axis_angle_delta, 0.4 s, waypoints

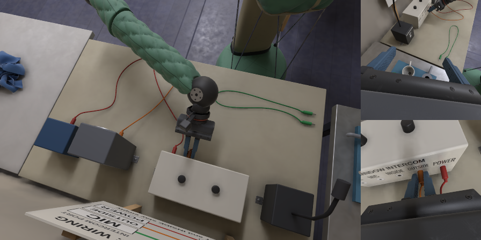R 740 -520 874, 70 -26 -67, -34 -94 0, 14. L 779 39 1097, 6 -82 -56, -98 6 -20, 110. Camera 848 -513 1529, -32 -4 -95, 7 99 -7

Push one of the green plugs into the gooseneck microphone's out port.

right position: -0.5 0.2 0.5; rotation: 0.15 0.95 0.28 0.2; gripper: 2.8
left position: 0.0 0.0 0.0; rotation: -0.71 -0.70 0.01 0.1
